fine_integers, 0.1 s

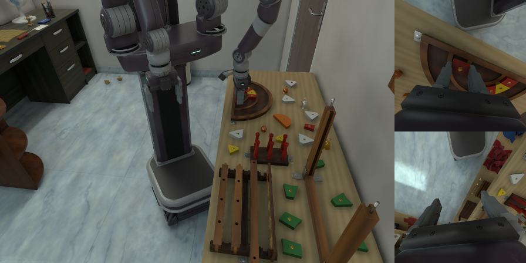R 326 -128 232, 0 0 -100, 0 100 0, 94. L 197 262 54, 0 0 -100, -94 34 0, 39. Base. Camera 1078 -322 745, -71 29 -65, 41 91 -4
32572,-12806,23218,0,-31396,24,9400,19707,26234,5417,-18000,25723,54,3940,0,0,0

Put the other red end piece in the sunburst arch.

32584,-12792,23218,0,-31407,14,9400,19876,26234,4844,-18003,25723,65,3449,12,-3,-4
